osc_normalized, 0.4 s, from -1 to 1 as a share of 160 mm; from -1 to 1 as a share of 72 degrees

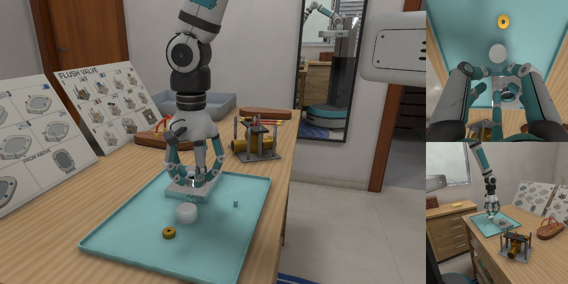R 451 287 86, 0 0 -100, 95 -32 0, 44, tips 0 -30 146, 29 -9 147, 18 24 146, -17 24 146, -28 -9 147. Base. Camera -31 593 372, 75 -56 -35, -60 -80 -1

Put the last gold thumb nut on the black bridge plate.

[-0.271, 0.465, -0.141, 0.002, 0.002, 0.300, 0.45, 0.000, 0.000, 0.000, 0.000, 0.000, 0.000, 0.000, 0.000, 0.000, 0.000, 0.000, 0.000, 0.000, 0.000, 0.000, 0.000, 0.000, 0.000]
